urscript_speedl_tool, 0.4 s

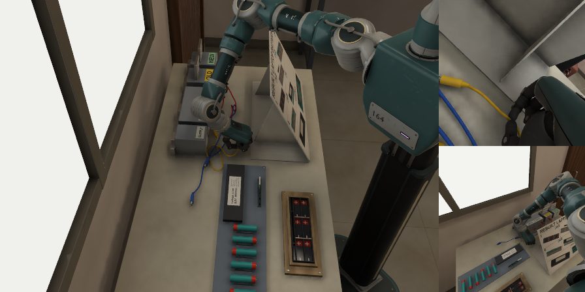R 70 1000 975, 1 100 0, 99 -1 11, 0, tips 17 38 107, 19 51 108, 7 45 63, -10 43 56, -22 41 51. Base. Camera 1012, 0 71 70, 100 -1 0

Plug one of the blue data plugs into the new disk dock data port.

speedl(in_tool([-0.091, -0.011, 0.003, 0.00, 0.00, 0.00]), a=5)
rq_move(255)
set_thumb([0.000, 0.000, 0.000])
set_index([0.000, 0.000, 0.000])
set_middle([0.000, 0.000, 0.000])
set_ring([0.000, 0.000, 0.000])
set_little([0.000, 0.000, 0.000])
set_base([0.000, 0.000, 0.000])
